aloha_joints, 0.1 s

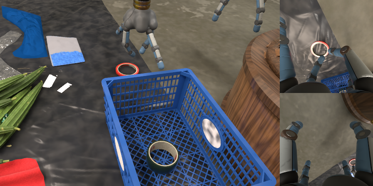R joints -26 3 -5 88 0 -91 -60, 497 0 231, 0 0 -100, 0 100 0, 195, tips 0 -110 179, 109 0 179, 0 109 179, -109 0 179. L joints 1 10 24 61 -5 -71 82, 532 409 92, -2 0 -100, 27 -96 0, 22, tips 0 21 179, 146 0 158, 0 -21 179, -146 0 158. Torso joints 13. Camera -222 719 595, 68 -31 -66, -34 -94 9
[0.019, 0.168, 0.427, 1.068, -0.080, -1.233, 1.426, 0.11, 0.000, 0.021, 0.179, 0.146, 0.000, 0.158, 0.000, -0.021, 0.179, -0.146, 0.000, 0.158, -0.449, 0.058, -0.082, 1.536, 0.003, -1.593, -1.040, 1.00, 0.000, -0.110, 0.179, 0.109, 0.000, 0.179, 0.000, 0.109, 0.179, -0.109, 0.000, 0.179, 0.013]

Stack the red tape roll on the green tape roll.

[0.045, 0.219, 0.433, 0.930, -0.103, -1.131, 1.406, 0.11, 0.000, 0.021, 0.178, 0.146, 0.000, 0.158, 0.000, -0.021, 0.178, -0.146, 0.000, 0.158, -0.449, 0.058, -0.082, 1.536, 0.003, -1.593, -1.040, 1.00, 0.000, -0.110, 0.179, 0.109, 0.000, 0.179, 0.000, 0.109, 0.179, -0.109, 0.000, 0.179, 0.013]
